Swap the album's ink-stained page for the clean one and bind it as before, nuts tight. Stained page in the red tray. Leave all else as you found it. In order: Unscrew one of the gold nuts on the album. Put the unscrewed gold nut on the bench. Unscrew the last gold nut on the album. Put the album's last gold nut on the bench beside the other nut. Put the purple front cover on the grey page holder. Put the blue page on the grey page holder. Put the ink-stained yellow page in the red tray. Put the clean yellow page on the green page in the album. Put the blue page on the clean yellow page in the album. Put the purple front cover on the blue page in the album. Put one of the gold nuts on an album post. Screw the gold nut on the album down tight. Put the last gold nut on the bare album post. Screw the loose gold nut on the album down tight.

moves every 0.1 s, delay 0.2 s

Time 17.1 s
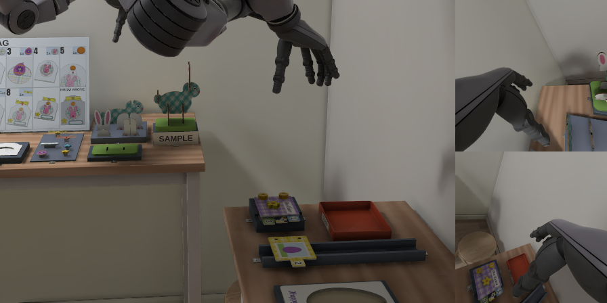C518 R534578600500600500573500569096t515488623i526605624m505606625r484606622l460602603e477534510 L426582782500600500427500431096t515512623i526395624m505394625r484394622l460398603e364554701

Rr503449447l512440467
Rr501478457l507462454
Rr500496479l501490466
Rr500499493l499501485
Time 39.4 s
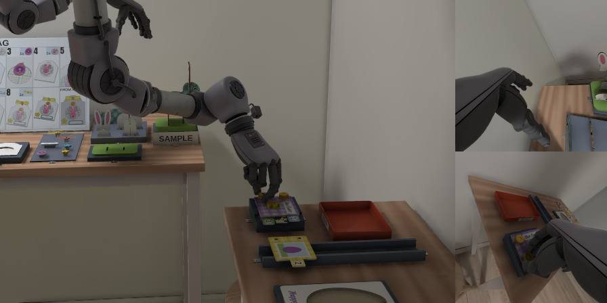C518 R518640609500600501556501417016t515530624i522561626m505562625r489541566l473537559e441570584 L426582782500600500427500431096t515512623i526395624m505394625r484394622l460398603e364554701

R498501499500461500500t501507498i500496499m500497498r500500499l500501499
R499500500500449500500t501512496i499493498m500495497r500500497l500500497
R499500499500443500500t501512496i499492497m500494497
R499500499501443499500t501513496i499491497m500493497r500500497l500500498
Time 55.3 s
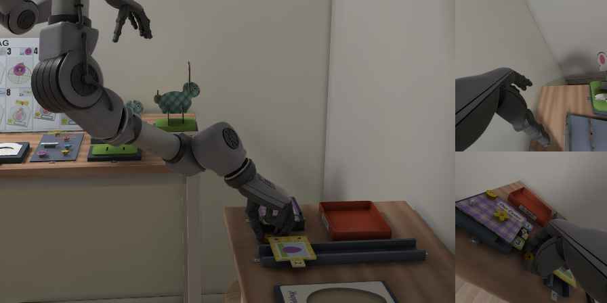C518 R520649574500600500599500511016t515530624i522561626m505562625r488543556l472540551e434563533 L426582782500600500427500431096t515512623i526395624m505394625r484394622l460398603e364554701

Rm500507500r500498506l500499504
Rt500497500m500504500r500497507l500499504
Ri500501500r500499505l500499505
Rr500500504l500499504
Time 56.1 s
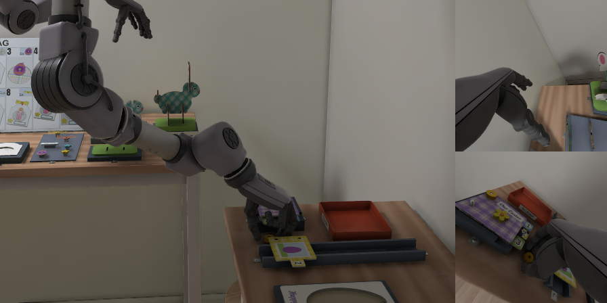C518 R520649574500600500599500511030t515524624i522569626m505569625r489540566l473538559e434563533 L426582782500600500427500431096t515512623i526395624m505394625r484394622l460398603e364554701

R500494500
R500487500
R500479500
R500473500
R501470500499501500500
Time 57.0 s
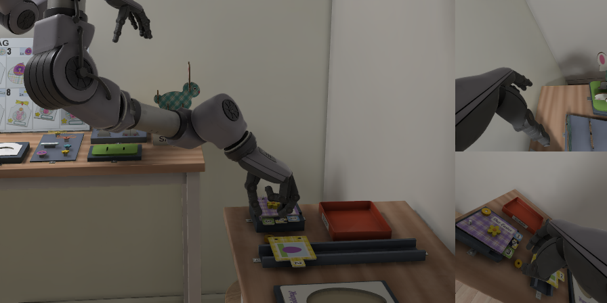C518 R520633575500600500600500505030t515524624i522569626m505569625r489540566l473538559e432561529 L426582781500600500427500431096t515512623i526395624m505394625r484394622l460398603e364554701

R512500543500539500500
R512500545499540500500
R512500545499540500500
R512500544500540500500
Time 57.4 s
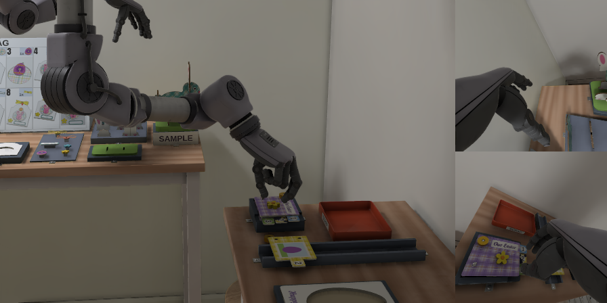C518 R524632591500600501589500454030t515524624i522569626m505569625r489540566l473538559e436571560 L426582782500600500427500431096t515512623i526395624m505394625r484394622l460398603e364554701

R510501539500535500500
R507507527499524500500
R504514515499513500500
R501516505500505501500
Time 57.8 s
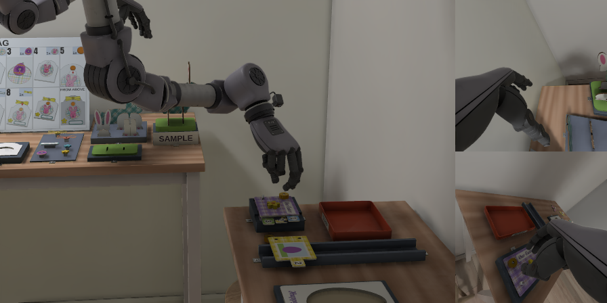C518 R529632608501600500552500415030t515524624i522569626m505569625r489540566l473538559e450568586 L426582782500600500427500431096t515512623i526395624m505394625r484394622l460398603e364554701

R500513501
R500511500500500500500
R500509500i500497500m500498500
R500505500t500504501i499494500m500494500
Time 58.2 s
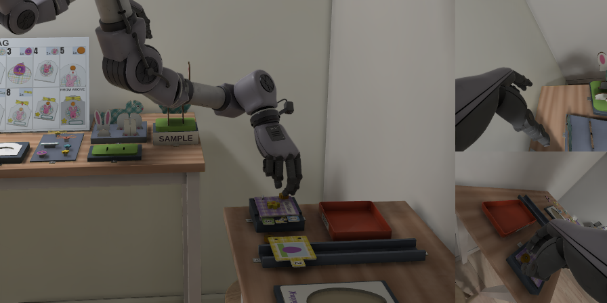C518 R529638611500600500546500411030t515524624i522569626m505569625r489540566l473538559e453567589 L426582782500600500427500431096t515512623i526395624m505394625r484394622l460398603e364554701

Rt500508501i499494500
Rt500510500i499494500m500494500
Rt500505500i499494500m500494500
Rt500502499i500498499m500499499
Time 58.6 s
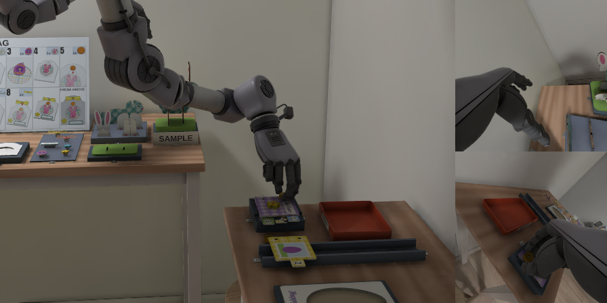C518 R529640610500600500546500411019t515529625i522563626m505564626r489540566l473538559e453567589 L426582782500600500427500431096t515512623i526395624m505394625r484394622l460398603e364554701

Rt501507497i500496498m500498498r500500499l500500499
Rt502515495i500494497m500496497r500500497l500500497
Rt502518494i499491497m500493497
Rt501516495r500500497
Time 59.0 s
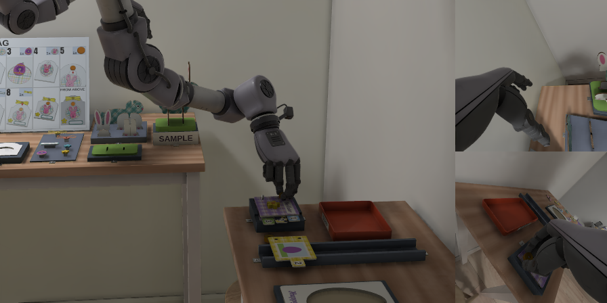C518 R529640610500600500546500411014t515532624i522561625m505561625r489540565l473538559e453567589 L426582782500600500427500431096t515512623i526395624m505394625r484394622l460398603e364554701

Rr500500497l500500498
Rl500500498
Rr500500497l500500498
R500500500500499500500t502518494i499490497m500492497r500501497l500501498
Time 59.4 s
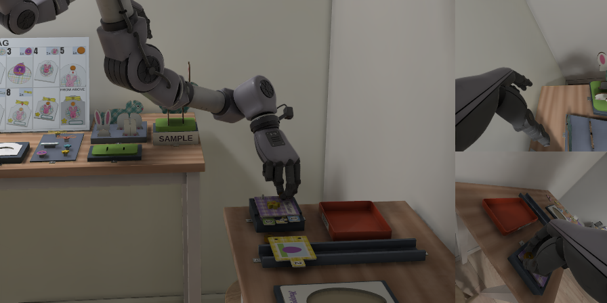C518 R529640610500600500546500411012t515534624i522561625m505561624r489540561l473538556e453567589 L426582782500600500427500431096t515512623i526395624m505394625r484394622l460398603e364554701

R500500500500495500500t503520493i499489497l500501498
R500500500500489500500t503521492i499488496m500491496r500501498l500501498
R500500500500481500500r500501498l500501498
R500500500500475500500
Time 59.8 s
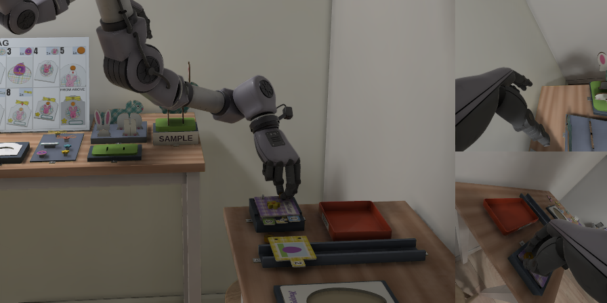C518 R529640611500600500550500414012t515534624i522561626m505561625r488541558l473539553e452568588 L426582782500600500427500431096t515512623i526395624m505394625r484394622l460398603e364554701

R499500499500468500500
R500500499500462500500t502520492r500501499l500501499
R500500499501456500500
R500500499501453500500
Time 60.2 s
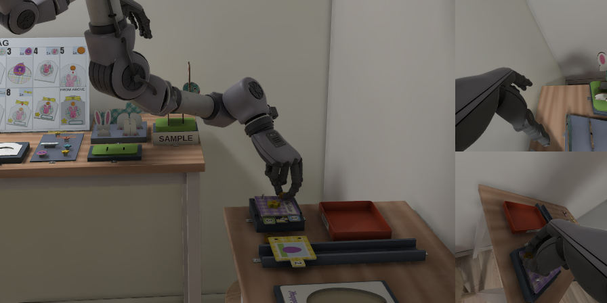C518 R529640611500600499581500441012t515534624i522561625m505560624r488542556l472539551e444570578 L426582782500600500427500431096t515512623i526395624m505394625r484394622l460398603e364554701

R499500499500451500500
R500500499500450500500
R500500499501450500500
R501500499501450500500
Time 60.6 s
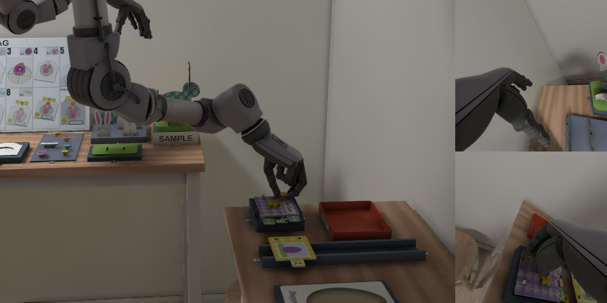C518 R529640610500600499600500507012t515534624i522561625m505560624r488543556l472540551e440571563 L426582782500600500427500431096t515512623i526395624m505394625r484394622l460398603e364554701

R501500499501449500500
R501500499501450501500
R501500499501449501500
R501499500500450501500
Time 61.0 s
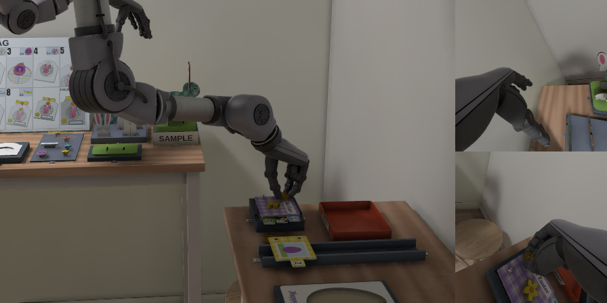C518 R529641610501600499569500573012t515534624i522561625m505560624r488543556l472540551e449568550 L426582782500600500427500431096t515512623i526395624m505394625r484394622l460398603e364554701

R501499500500450501500
R501500500501449501500
R502499500501451502500
R502499500500450502500
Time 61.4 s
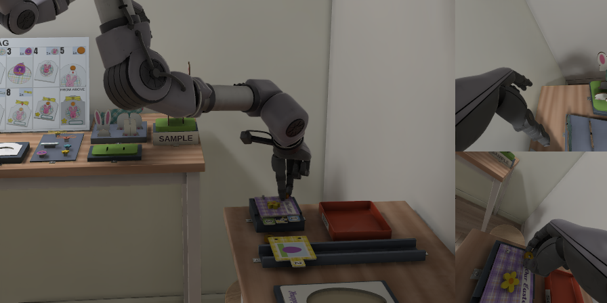C518 R529641610501600499501501600012t515534624i522561625m505560624r488543556l472540551e467564551 L426582782500600500427500431096t515512623i526395624m505394625r484394622l460398603e364554701

R502500501500450501500
R501499501500450501500t501515495i499490497m500494498
R501499501499457501500t500505499i500496499m500498500
R501499502499466501500t500499500i500501500m500501500
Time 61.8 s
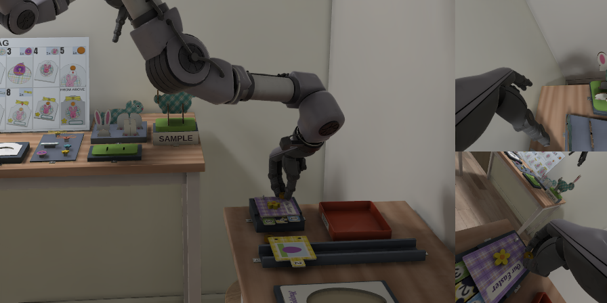C518 R530641610501600501434500575012t516534624i522561625m505560624r488543556l472540551e482559569 L426582781500600500427500431096t515512623i526395624m505394625r484394622l460398603e364554701

R500499501499480501500
R500499501t500499500
Ri500500499m500501500
Rt500498500i500502500m500503500
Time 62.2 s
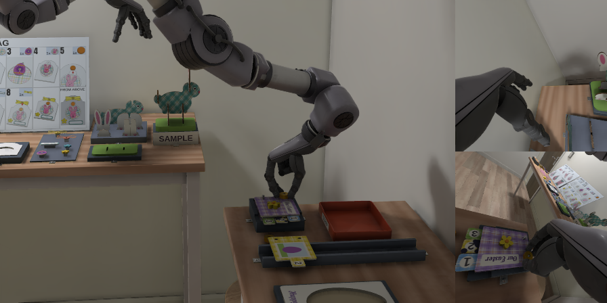C518 R530640610500600501410500543016t516532624i522564626m505562625r488543556l472540551e487554581 L426582782500600500427500431096t515512623i526395624m505394625r484394622l460398603e364554701

Rt499496500i500504500m500505500
Rm500503500
R500500500500502500500r500499503l500499503
R500500500500513500500r500499505l501498505
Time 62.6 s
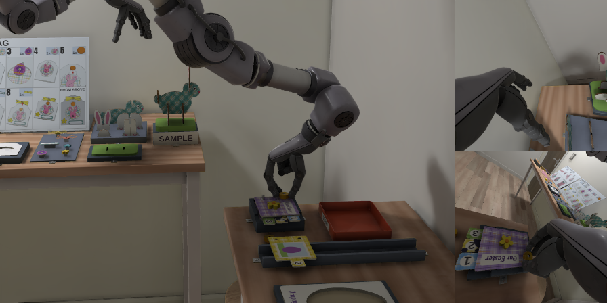C518 R530640610500600500410500543022t515529624i522566626m505565624r488543556l472540551e488554581 L426582782500600500427500431096t515512623i526395624m505394625r484394622l460398603e364554701

R500500499500526500500t500499500m500501501r500499506l501498506
R499501498500540500500r500499506l500499505
R499501499500551500500r500499505l500499504
R498500499501556500500
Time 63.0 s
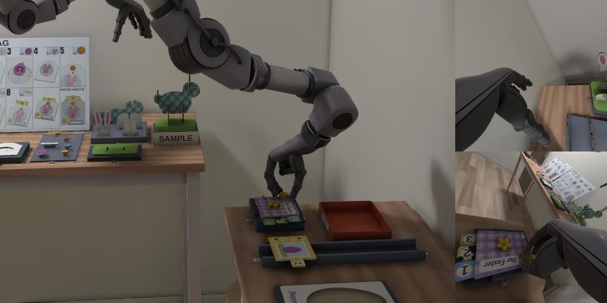C518 R530640610500600499424501565024t515527624i522567626m505566625r488541561l473538556e482559569 L426582782500600500427500431096t515512623i526395624m505394625r484394622l460398603e364554701

R498499500501557499500r500499502
R498500500501556499500
R498500502501556499500
R499500501501554499500
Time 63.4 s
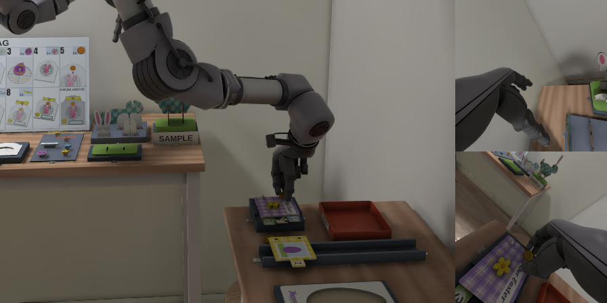C518 R530640610500600498495502600025t515527624i522567626m505567625r489540566l473537559e465564550 L426582781500600500427500431096t515512623i526395624m505394625r484394622l460398603e364554701

R499499501501553499500
R499499501501551499500
R499500502500550498500
R500500502499549498500
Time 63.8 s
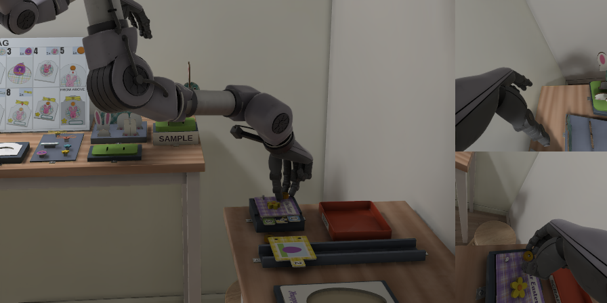C518 R529640610499600500568501573025t515527624i522567626m505567625r489540566l473537559e446569552 L426582781500600500427500431096t515512623i526395624m505394625r484394622l460398603e364554701

R500500502500551499500
R501500502500554499500
R501500502499556499500
R501499502499557499500t500502501i500496500m500496500
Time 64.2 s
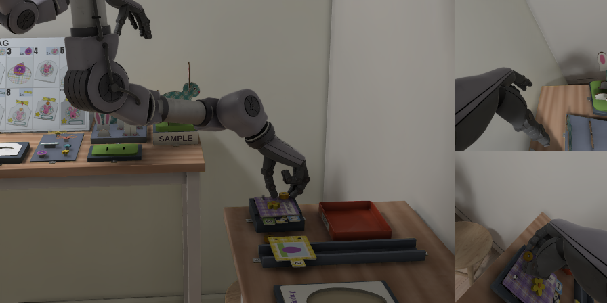C518 R529640610499600501600501508025t515527624i522567626m505567625r489540566l473537559e440571566 L426582781500600500427500431096t515512623i526395624m505394625r484394622l460398603e364554701

R501499501499557499500t500504501i499494500m500495500
R501499500499552500500t500505500m500494500
R501499501499542500500t500506500i499494500m500495500
R500499500498523500500t500504499i500498499m500498499
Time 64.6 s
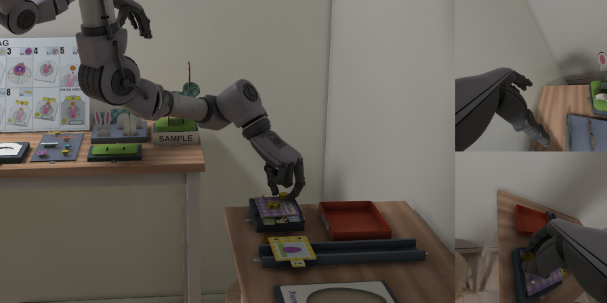C518 R529640610500600501573500432019t515529625i522563626m505563626r489540566l473537559e448569583 L426582782500600500427500431096t515512623i526395624m505394625r484394622l460398603e364554701

R499500500499496501500t501509497i500496498m500497498r500501498l500501499
R499500500499472501500t502514495i500494497m500494496r500500497l500500497
R499501499500455500500r500500497
R499500499500447500500t501513496i499493498m500493497r500500497l500500498
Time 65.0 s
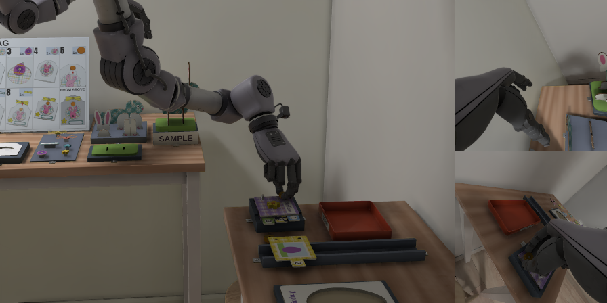C518 R529640611500600500561500421014t515532624i522561625m505561625r489540565l473538559e448569584 L426582782500600500427500431096t515512623i526395624m505394625r484394622l460398603e364554701

R499500498500444500500r500500497l500500498
R500500499500444500500m500494498r500500497l500500498
R500499498501445499500r500500497l500500498
R500499498501446499500
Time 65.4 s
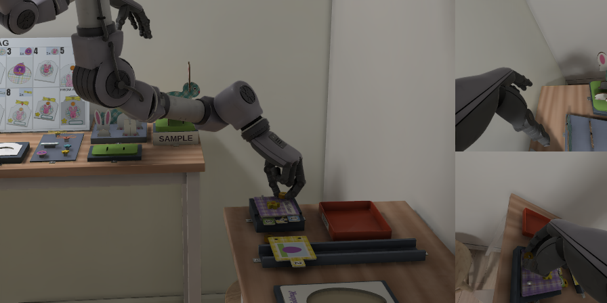C518 R529640610499600499599501485013t516533624i522561625m505561625r489540561l473537556e440571567 L426582782500600500427500431096t515512623i526395624m505394625r484394622l460398603e364554701

R500500499501449500500r500501497l500501498
R500500499500449500500
R501499499500450500500
R501499499501448501500t500512496r500501499l500501498
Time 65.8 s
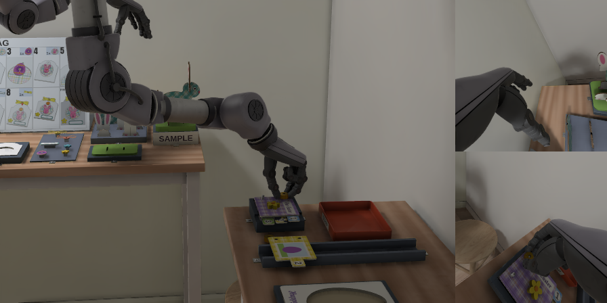C518 R529640610500600499581500558013t516533624i522561625m505561625r488541557l473538553e445569553 L426582782500600500427500431096t515512623i526395624m505394625r484394622l460398603e364554701

R501499499501447501500
R501499499501444501500
R501500499500443501500
R502499500500443501500
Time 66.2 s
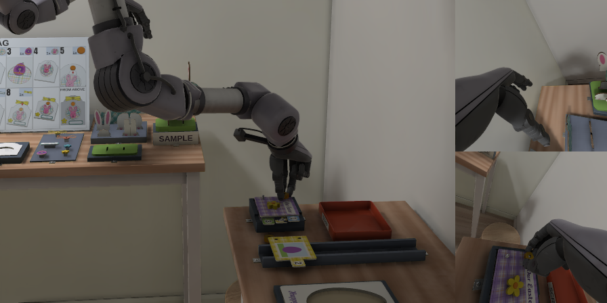C518 R529640610501600499518501598012t515533624i522561625m505561625r488542556l472539551e464564549 L426582782500600500427500431096t515512623i526395624m505394625r484394622l460398603e364554701

R502499500500443501500
R502499500500444501500t500510497i500494498m500495498r500501500l500501500
R501499501500451501500t500504499i500497499m500498499
R501499501500461501500t500499500i500499500m500500499r500499500l500499500
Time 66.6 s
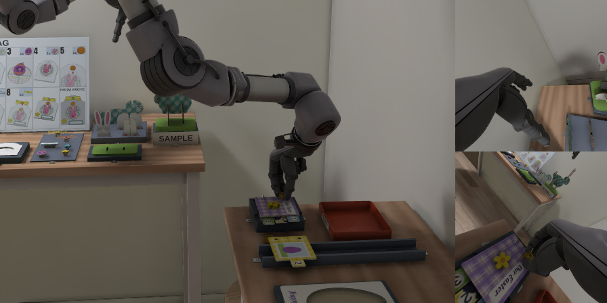C518 R529641609501600500440501580013t515533624i522561625m505561625r488542556l472539551e480559567 L426582781500600500427500431096t515512623i526395624m505394625r484394622l460398603e364554701

R500499501500486501500i500501500m500501500r500499500l500499500
R500499501499514501500t500499500
R499500498499536500500i500501500m500501501
R500500499500549500500t500498500i500502500m500503500
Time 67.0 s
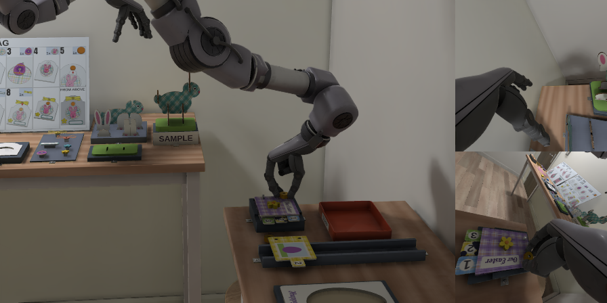C518 R530640610500600500415500553016t516531624i522563625m505562625r488542556l473539551e484557575 L426582782500600500427500431096t515512623i526395624m505394625r484394622l460398603e364554701

R499500499501555500500t500497500i500503500m500504500
R499500500501556500500i500503500
R498500501501556500500
R498500501501558499500t500499500r500499505l500499504
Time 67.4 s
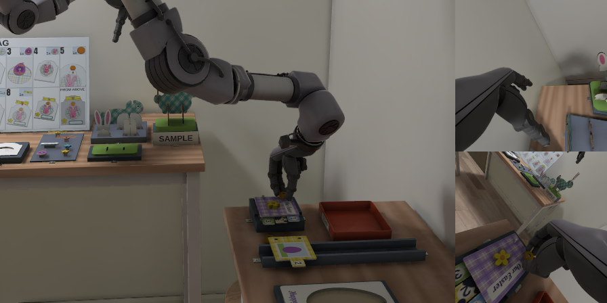C518 R530640609500600499470501595021t515529624i522565625m505565625r488542556l473539551e471563553 L426582781500600500427500431096t515512623i526395624m505394625r484394622l460398603e364554701

R499500501501556499500t500499500r500498506
R500499502501553499500r500498506l500498505
R500499502500551499500t500499500r500500505l500500505
R499500502500549498500m500501500r500500504l500500504
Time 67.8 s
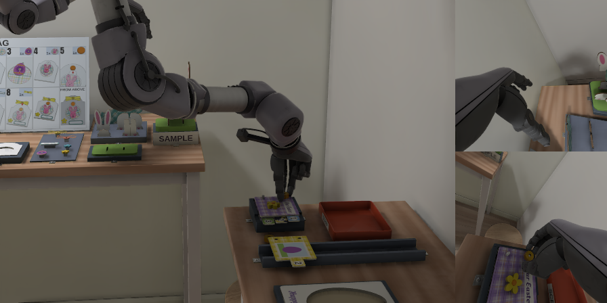C518 R529640609499600499550501587024t515528624i522567625m505566625r489540561l473538555e451568549 L426582781500600500427500431096t515512623i526395624m505394625r484394622l460398603e364554701

R500500502499550498500
R500500502499551499500l500500501
R501500502500555499500
R501500502499556499500
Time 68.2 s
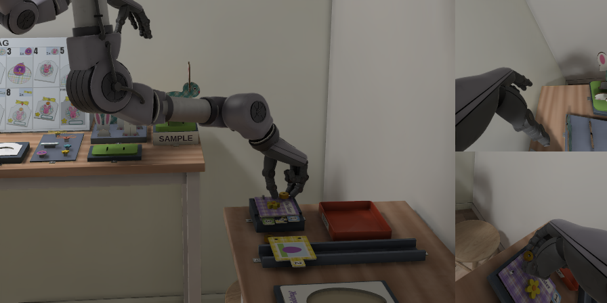C518 R529640610499600500595501532025t515527624i522567625m505567625r489540566l473538559e440571561 L426582781500600500427500431096t515512623i526395624m505394625r484394622l460398603e364554701

R501500502499556499500t500501500i500497500m500498500
R501499501499556499500t500504500i499495500m500495500
R501499501499553500500i499495500
R501499501499545500500i499494500m500495500
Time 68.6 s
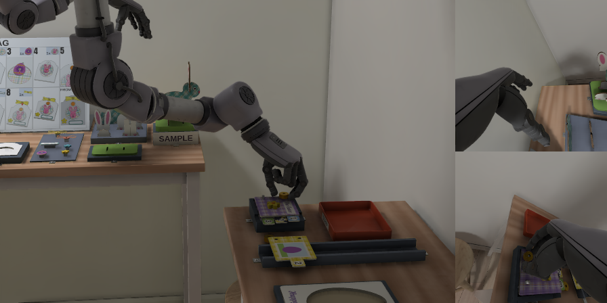C518 R529640610500600501588501452023t515528624i522565626m505566625r489540566l473538559e444570578 L426582782500600500427500431096t515512623i526395624m505394625r484394622l460398603e364554701

R501499501499530500500t500503500m500495500
R499500500499501501500t500499500i500498500m500498500
R499500499499476501500t500505499i500498499m500498499
R498501499499458500500t501510497i500495498m500496497r500500497l500500498
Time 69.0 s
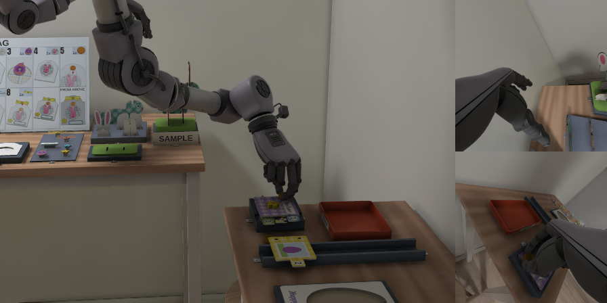C518 R530640611501600501551500414015t515531624i522560626m505561626r489540566l473538559e451568587 L426582782500600500427500431096t515512623i526395624m505394625r484394622l460398603e364554701

R499501500500447500500t501514496i499493497m500495497
R499500499500444500500r500500497l500500497
R499499499500443500500t500513496i499493498m500494498r500500497
R499500499500444499500l500500498
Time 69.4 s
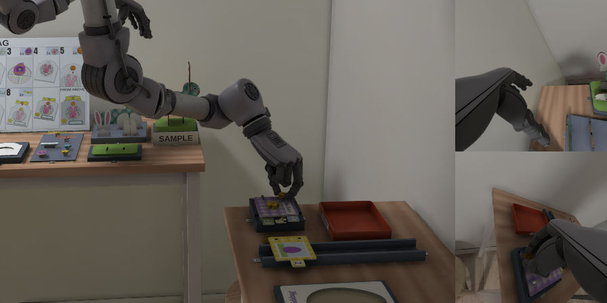C518 R529640611499600500592501461013t516532624i522560625m505560625r489540563l473538557e441571572 L426582782500600500427500431096t515512623i526395624m505394625r484394622l460398603e364554701

R500500498501446499500i499492498r500500497l500500498
R500499498501447500500r500501497l500500498
R501499498500449500500
R501500499500450500500r500501498l500501498
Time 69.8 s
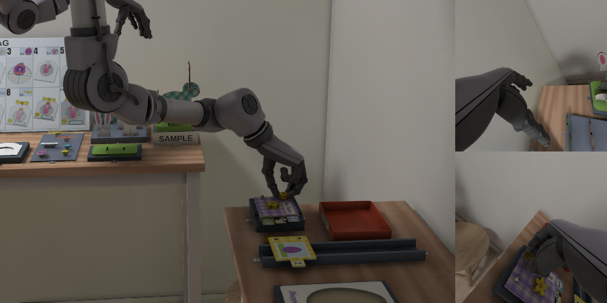C518 R529640610500600500592500540012t516533624i522560626m505560625r489540560l473538555e442570556 L426582782500600500427500431096t515512623i526395624m505394625r484394622l460398603e364554701

R501500499501449500500
R501500498501446501500
R501500499500445501500r500501499l500501498
R501499499500443501500
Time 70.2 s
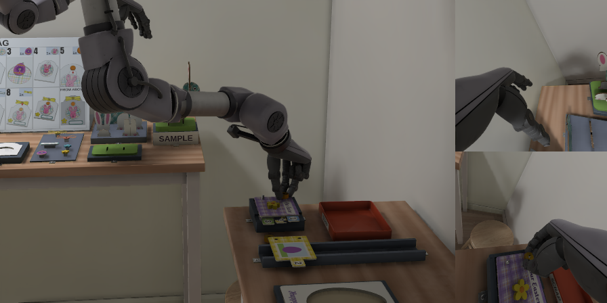C518 R529640610501600499541500591012t515533624i522560626m505560625r488541557l473538553e457566548 L426582782500600500427500431096t515512623i526395624m505394625r484394622l460398603e364554701

R501499499501444501500
R502500499500443501500r500501499l500501499
R502500500500442501500t501511497l500501500
R501499500500450501500t500505499i500496499m500497499
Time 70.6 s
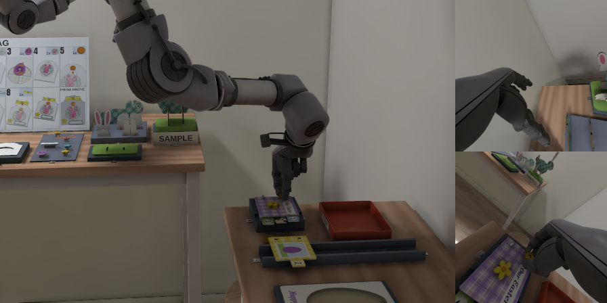C518 R529640610501600500461501592012t515533624i522560626m505560625r488542556l472539551e476561560 L426582782500600500427500431096t515512623i526395624m505394625r484394622l460398603e364554701

R501499501500459501500t500499500i500499500m500500501r500499501l500499500
R501499501499473501500i500501500m500501500l500499500
R501499501499487500500t500499500
R500499500i500501500m500501500
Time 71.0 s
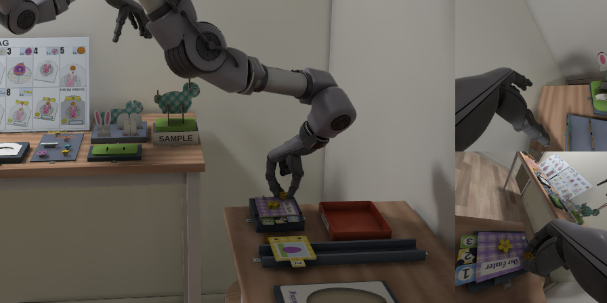C518 R529640610500600501412500548015t515531624i522561626m505561625r488542556l472540551e487555580 L426582782500600500427500431096t515512623i526395624m505394625r484394622l460398603e364554701

Rt500499500m500502500
Rt500496500i500504500m500505500
Rm500504500
Rt500498500i500503499m500503500r500500501l500500501
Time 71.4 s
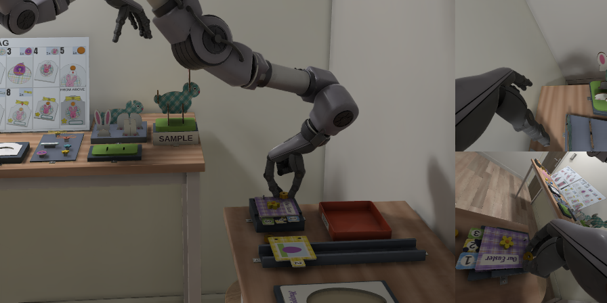C518 R530640610500600500410500543017t515530624i522563626m505562625r488542557l472539551e487554580 L426582782500600500427500431096t515512623i526395624m505394625r484394622l460398603e364554701

Ri500502499r500499505l500499504
R500500500500505500500m500501500r500499505l500499504
R500500500500517500500r500499506l500499505
R500501499500531500500t500499500r500499505l500499505
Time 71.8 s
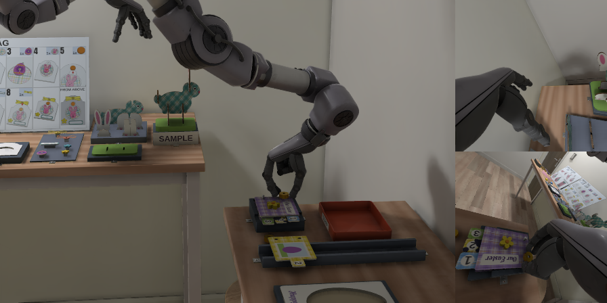C518 R530640610500600500410500543024t515527624i522567625m505566625r488541560l473539553e486555580 L426582782500600500427500431096t515512623i526395624m505394625r484394622l460398603e364554701

R499501498500544500500
R499500499501552500500r500500502
R498500500501556500500l500500501
R499500501501556499500
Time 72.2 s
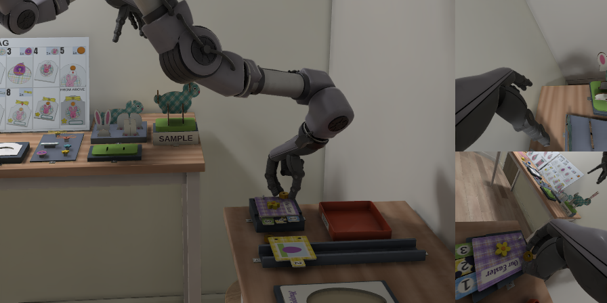C518 R530640609500600498443501582025t515527624i522567625m505567625r489540565l473537559e476561561 L426582782500600500427500431096t515512623i526395624m505394625r484394622l460398603e364554701

R499500501501556499500
R498500501502556499500
R499499501501555499500
R499499501501551499500
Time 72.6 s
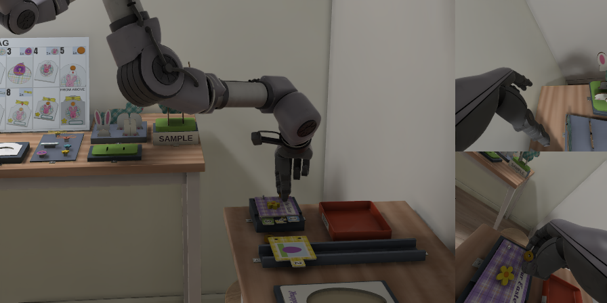C518 R529640609499600498522502598025t515527624i522567625m505567625r489540566l473537559e458566548 L426582782500600500427500431096t515512623i526395624m505394625r484394622l460398603e364554701

R501499502500550498500
R500500502500549498500
R499500502500551499500
R500500502499552499500
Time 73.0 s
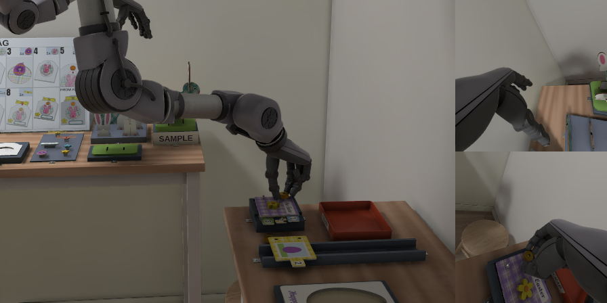C518 R529640610499600500583501556025t515527624i522567625m505567625r489540566l473537559e443570556 L426582781500600500427500431096t515512623i526395624m505394625r484394622l460398603e364554701

R501500502499555499500
R501499502499555499500m500499500
R501499501499556499500t500503500i500496500m500496500
R501499502499557499500m500495500
